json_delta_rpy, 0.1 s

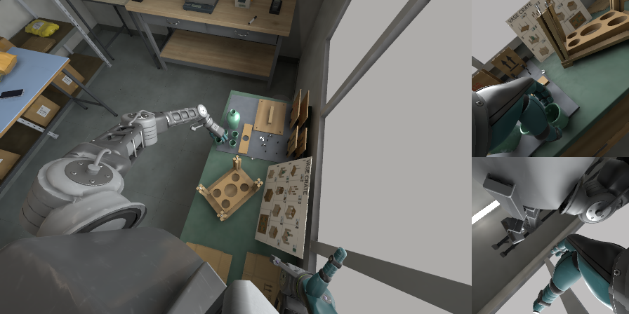R 255 -161 636, 67 20 72, -68 -23 70, 96, tips 15 -12 123, 21 106 124, 4 106 125, -13 107 122. L 451 445 54, 1 0 -100, -35 94 0, 57, tips 15 -11 124, 24 -83 125, 7 -83 125, -10 -40 66. Base. Head 45 69. Camera 200 40 942, 26 26 -93, 71 -71 0

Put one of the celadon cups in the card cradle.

{"left": {"position": {"x": 0.1, "y": -0.1, "z": -0.5}, "grip": 0.46, "thumb": {"thumb_x": 0.5, "thumb_y": -7.0, "thumb_z": -1.0}, "index": {"index_x": -0.5, "index_y": 2.1, "index_z": -0.5}, "middle": {"middle_x": 0.0, "middle_y": 2.2, "middle_z": -1.0}}}
